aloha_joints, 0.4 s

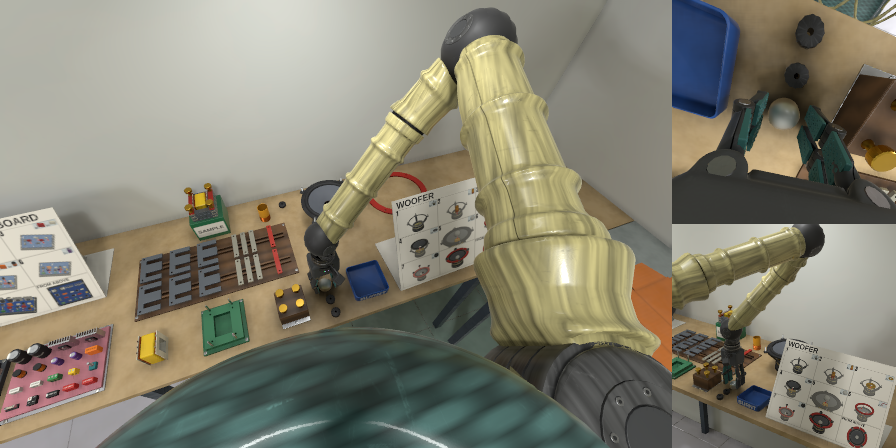R joints 105 25 32 124 -112 -40 101, 516 -125 37, 1 0 -100, -2 100 0, 51. Torso joints 783. Base. Head -19 52. Camera 122 -25 845, 58 -20 -79, -33 -94 0
[1.833, 0.433, 0.551, 2.164, -1.951, -0.702, 1.759, 0.45, 0.783, 0.000, 0.000, 0.000, -0.334, 0.908]

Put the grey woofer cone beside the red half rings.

[1.978, 0.482, 0.556, 2.226, -1.798, -0.709, 1.637, 0.45, 0.783, 0.000, 0.000, 0.000, -0.334, 0.908]
